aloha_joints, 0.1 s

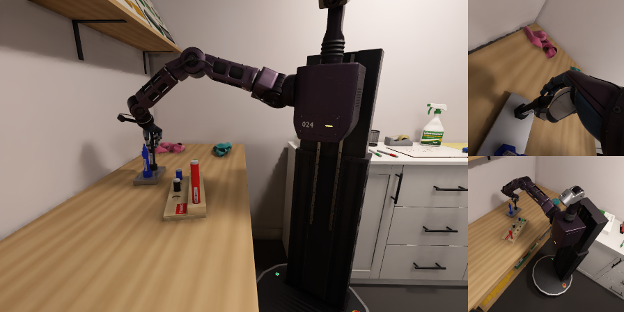R joints -48 126 -26 64 127 -64 123, 272 -651 927, 0 0 -100, -87 -50 0, 26, tips 13 20 104, 20 58 105, 5 58 105, -9 35 47, -18 35 43. Torso joints 647. Base. Camera 806 192 1146, -77 -58 -27, -60 80 0
[-0.837, 2.199, -0.458, 1.123, 2.214, -1.121, 2.152, 0.32, 0.013, 0.020, 0.104, 0.020, 0.058, 0.105, 0.005, 0.058, 0.105, -0.009, 0.035, 0.047, -0.018, 0.035, 0.043, 0.647, 0.000, 0.000, 0.000]

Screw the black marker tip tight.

[-0.673, 2.262, -0.637, 1.397, 1.995, -0.784, 2.042, 0.33, 0.012, 0.020, 0.104, 0.020, 0.059, 0.105, 0.005, 0.059, 0.105, -0.009, 0.035, 0.047, -0.018, 0.035, 0.043, 0.647, 0.000, 0.000, 0.000]
